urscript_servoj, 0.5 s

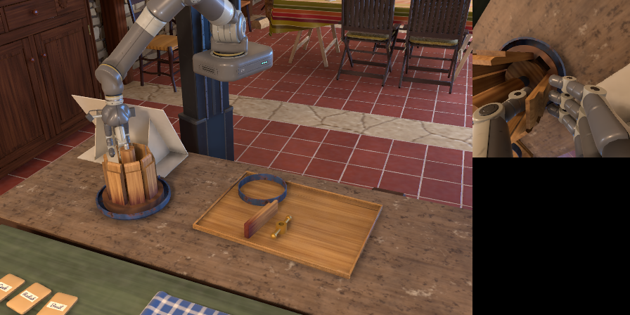R joints 60 54 -45 111 57 51 41, 39 -530 155, 11 -10 -99, -91 39 -14, 27, tips 0 -47 176, 30 4 174, 0 4 174, -30 4 174. Torso joints 933. Base. Camera 1410 -1296 957, -62 61 -49, 71 71 -2
servoj([1.0422, 0.9346, -0.7835, 1.9288, 0.9879, 0.8942, 0.7177])
rq_move(209)
set_thumb([0.000, -0.047, 0.176])
set_index([0.030, 0.004, 0.174])
set_middle([0.000, 0.004, 0.174])
set_ring([-0.030, 0.004, 0.174])
set_torso([0.933])
set_base([0.000, 0.000, 0.0000])

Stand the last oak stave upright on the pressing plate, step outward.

servoj([0.9891, 0.8477, -0.8562, 1.9437, 0.8658, 0.9548, 0.7736])
rq_move(210)
set_index([0.030, 0.005, 0.175])
set_ring([-0.030, 0.003, 0.174])
set_base([0.000, 0.000, -0.0002])
